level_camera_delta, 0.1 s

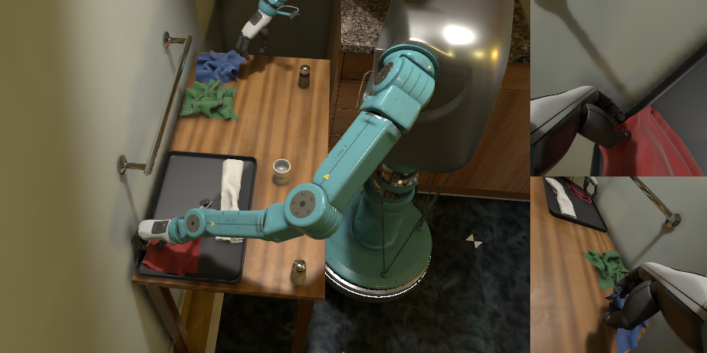R -36 995 1235, 0 100 0, -87 0 -50, 40, tips 15 19 125, 21 75 126, 4 74 126. L -296 1080 576, -29 96 3, 95 29 -9, 15, tips 15 -31 124, 21 -62 125, 4 -60 125. Base. Camera 1107, 0 81 59, 100 0 0

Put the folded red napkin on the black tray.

R500500500500500500501t500500500i500500500m500501500 L497495500501500506502t500500500i500499501m500497501
